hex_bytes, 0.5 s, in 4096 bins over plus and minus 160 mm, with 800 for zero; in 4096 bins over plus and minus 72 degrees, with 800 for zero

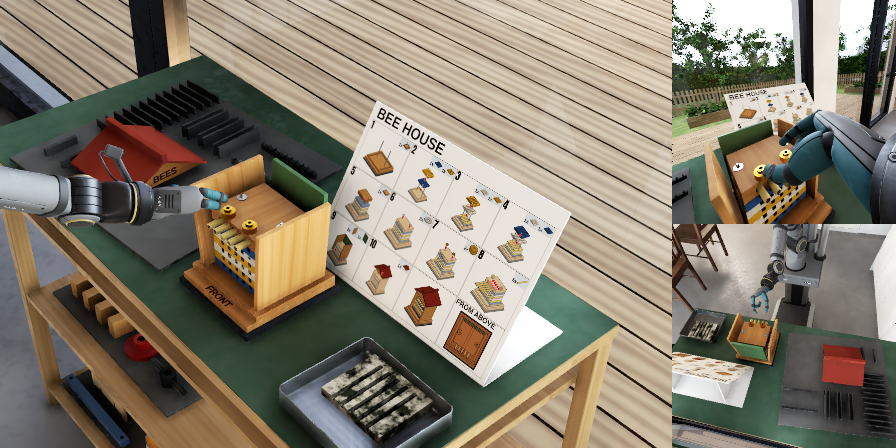R -191 917 1272, 38 57 73, 92 -21 -32, 21, tips 13 16 104, 13 63 105, 6 36 62. Base. Camera 1131, 0 60 80, 100 -1 0

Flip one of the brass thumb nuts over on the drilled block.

76490964A60C9F09CEBED800800800800800800800800800800800800
